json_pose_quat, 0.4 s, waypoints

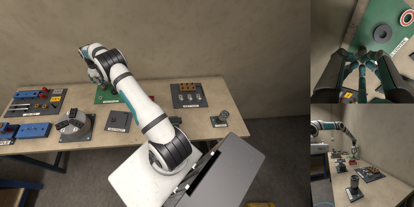R 768 -82 89, 0 0 -100, -40 92 0, 19, tips 0 -20 144, 16 -5 143, 10 13 143, -10 13 143, -17 -5 143. Camera -5 136 842, 40 -40 -83, -71 -71 0
{"arm": {"position": [0.768, -0.082, 0.089], "rotation": [0.000, 0.204, -0.979, 0.002], "gripper": 0.019, "thumb": [0.000, -0.020, 0.144], "index": [0.016, -0.005, 0.143], "middle": [0.010, 0.013, 0.143], "ring": [-0.010, 0.013, 0.143], "little": [-0.017, -0.005, 0.143]}}

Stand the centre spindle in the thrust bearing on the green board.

{"arm": {"position": [0.768, -0.081, 0.073], "rotation": [-0.001, 0.204, -0.979, 0.003], "gripper": 0.033, "thumb": [0.000, -0.024, 0.147], "index": [0.023, -0.007, 0.147], "middle": [0.015, 0.019, 0.147], "ring": [-0.015, 0.019, 0.147], "little": [-0.023, -0.007, 0.147]}}
